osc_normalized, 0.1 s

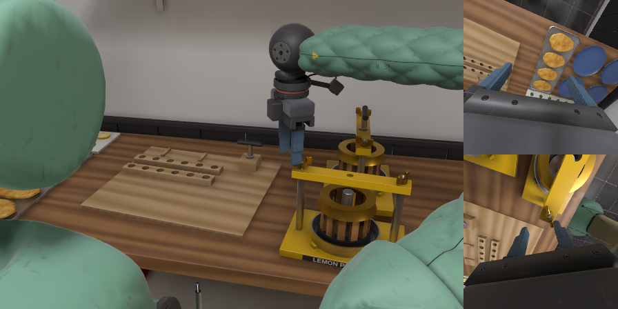R 661 -237 196, 0 -1 -100, -91 -41 1, 50. L 697 377 316, 0 0 -100, 0 100 0, 110. Camera -158 -247 582, 89 14 -43, 15 -99 -2

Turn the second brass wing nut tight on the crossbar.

[0.034, 0.015, -0.002, 0.006, -0.004, 0.081, 0.09, -0.002, -0.002, 0.002, 0.000, 0.000, 0.000, -1.00]
